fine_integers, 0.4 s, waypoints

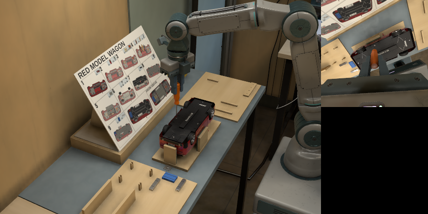R 494 137 223, 1 0 -100, -35 -94 -1, 17. Camera -48 1219 983, 40 -72 -57, -88 -48 -2
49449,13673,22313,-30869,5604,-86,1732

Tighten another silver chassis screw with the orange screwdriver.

49437,13546,22289,-29892,-9681,-87,17
